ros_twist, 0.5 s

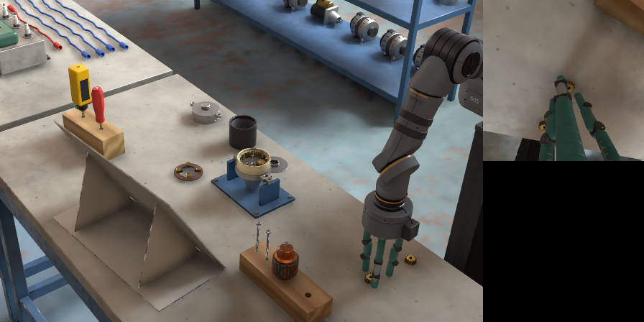R 580 94 823, 0 0 -100, 91 -41 0, 46. Base. Camera 1571 839 1953, -51 -64 -57, -79 61 2

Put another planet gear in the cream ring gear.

twist: {linear: {x: 0.000, y: 0.000, z: -0.003}, angular: {x: 0.00, y: 0.00, z: 0.00}}
gripper: {position: 0.025}
cmd_vel: {linear: {x: 0.000, y: 0.000}, angular: {z: 0.000}}
